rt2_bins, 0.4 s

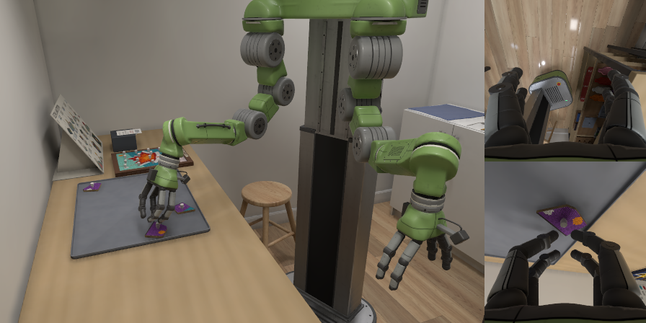R 564 -186 62, 44 0 -90, -1 100 0, 18, tips 18 -17 146, 18 17 147, -18 16 146, -18 -17 147. L 336 465 96, 0 0 -100, 93 -36 0, 126, tips 18 74 147, 18 -74 147, -18 -74 147, -18 74 147. Base. Camera 1050 674 601, -66 -66 -37, -71 71 -1

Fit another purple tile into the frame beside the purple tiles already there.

0 128 128 120 128 128 129 218 128 128 128 128 128 128 128 128 128 128 128 128 128 128 128 128 128 128 0 128 128 128 128 128 128 128 128 128 128 128 128 128 128 128
